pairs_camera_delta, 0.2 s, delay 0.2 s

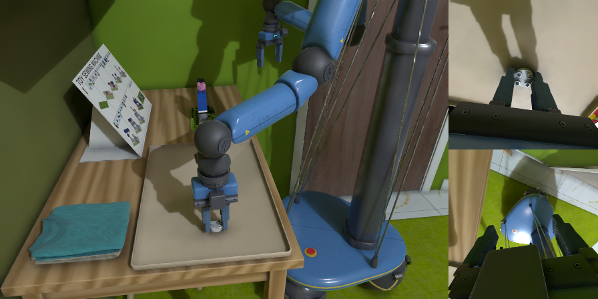R 189 -370 1426, 2 86 51, 78 -33 53, 94. L -20 171 788, 1 86 51, 98 -11 16, 30. Base. Camera 574, -2 -86 -51

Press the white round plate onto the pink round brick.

R: position x=+0 y=+0 z=+0 | L: position x=-4 y=-65 z=+4 rotation rx=+0.0 ry=+0.4 rz=+0.3 grip=-30 | base forward=+0 left=+0 turn_left=+0.0
